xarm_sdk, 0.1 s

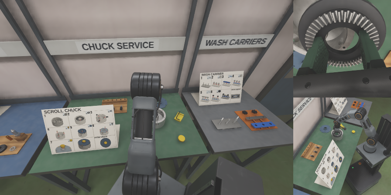R 257 -407 133, -1 1 -100, 62 78 0, 51. Base. Head -59 41. Camera -16 93 765, 39 -65 -65, -86 -51 0
arm.set_servo_cartesian([256.9, -406.7, 132.6, 179.8, -0.5, 141.7])
arm.set_gripper_position(462)
base.move(0.0, 0.0, 0.0)
head.move(-59.3, 40.8)

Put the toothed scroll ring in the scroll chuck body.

arm.set_servo_cartesian([232.5, -442.2, 126.5, 180.0, -0.4, 141.6])
arm.set_gripper_position(531)
base.move(0.2, 0.0, 0.0)
